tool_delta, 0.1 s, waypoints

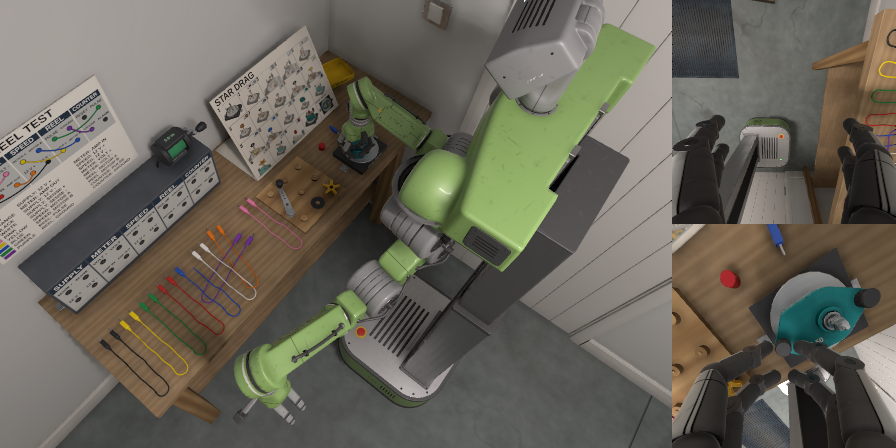R 116 1227 914, 0 100 0, 93 0 36, 22, tips 19 -19 146, 18 19 147, -18 12 144, -18 -11 144. L -94 1119 165, 0 100 1, -79 -1 62, 126, tips 18 74 147, 18 -74 147, -18 -74 147, -18 74 147. Base. Camera 1309, 4 88 47, 100 -4 0

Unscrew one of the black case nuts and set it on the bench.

R505488500499500586501t500500500i500499500m500507502r500493502 L500500500501500501500 B501500500
